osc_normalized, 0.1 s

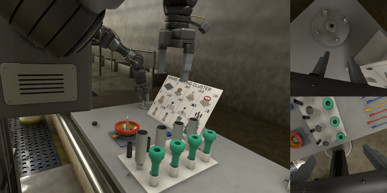R 372 -103 379, 0 0 -100, 0 -100 0, 110. L 616 529 80, 33 19 -92, 62 -78 6, 42. Base. Camera 63 -543 460, 44 85 -29, 89 -44 7

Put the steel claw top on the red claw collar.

[0.000, 0.000, 0.000, 0.000, 0.000, 0.000, -1.00, 0.076, 0.122, -0.005, 0.049, -0.017, -0.059, 0.23, 0.000, 0.000, 0.000]
